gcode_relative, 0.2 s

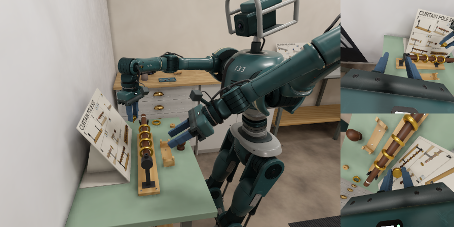R 553 26 221, 0 -1 -100, 65 76 0, 24. L 443 296 271, 79 -18 -58, -21 -98 2, 46. Base. Camera 547 813 605, -17 -89 -43, -98 19 -1

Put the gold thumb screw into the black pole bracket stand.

T1 G91 G1 X0.0 Y0.0 Z0.0 A0.0 B0.0 C0.0 S16.0
M100 (base) 2.0 3.8 4.7
